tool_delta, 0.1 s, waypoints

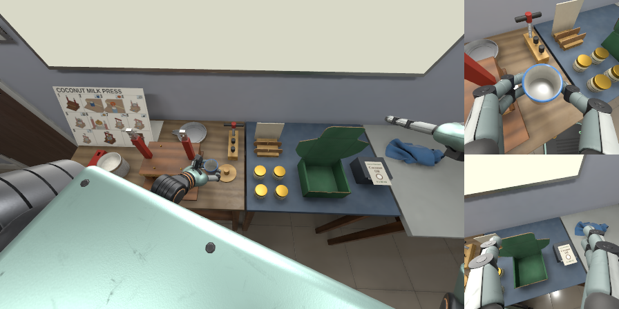R 496 356 310, 20 58 79, 97 0 -24, 126, tips 0 -75 146, 12 74 147, -12 74 147. L -86 625 323, 37 67 64, 86 0 -50, 49, tips 0 35 145, 12 -31 146, -12 -32 146. Base. Camera 798, 0 85 52, 100 0 0

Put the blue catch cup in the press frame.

R500501500500500500500i500500500m500500500 L500499501501500499485t500483496i500513497m500514497 B503505515
